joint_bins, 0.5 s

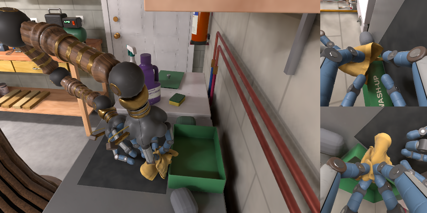R joints -44 83 98 64 111 76 55, 873 5 150, 17 24 -96, -20 96 21, 10, tips 0 -23 176, 12 -5 180, 4 7 177, -15 -3 178. L joints 65 28 -94 97 40 -22 33, 790 52 70, 77 -57 -30, -59 -44 -67, 55, tips 0 37 179, 37 0 179, 0 -37 179, -37 0 179. Torso joints 434. Base. Camera 1006 -459 610, -21 82 -52, 97 25 0

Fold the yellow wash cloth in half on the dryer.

128 128 128 127 128 128 129 0 128 128 128 128 128 128 128 128 128 128 128 128 117 62 167 137 41 108 149 72 128 128 128 128 128 128 128 128 128 128 128 128 128 128 128 128
